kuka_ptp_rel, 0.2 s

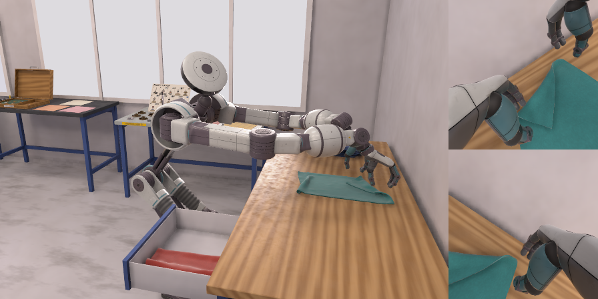R joints 123 10 -88 50 63 -56 38, 1057 34 902, 7 0 -100, 99 16 7, 52, tips 21 21 153, 30 94 154, 6 95 154. L joints 108 39 -65 82 54 -82 46, 924 236 887, -12 -2 -99, -98 -14 12, 52, tips 21 -22 153, 30 -94 154, 6 -94 154. Torso joints 322. Base. Camera 1033 -1717 1587, -38 87 -31, 92 40 0

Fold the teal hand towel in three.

R: PTP_REL {A1 0.10, A2 3.40, A3 -0.52, A4 7.84, A5 -1.60, A6 -2.25, A7 4.98}
R: GRIP(53.0)
L: PTP_REL {A1 -0.70, A2 2.01, A3 -0.04, A4 3.89, A5 -0.44, A6 -0.27, A7 1.88}
L: GRIP(51.9)
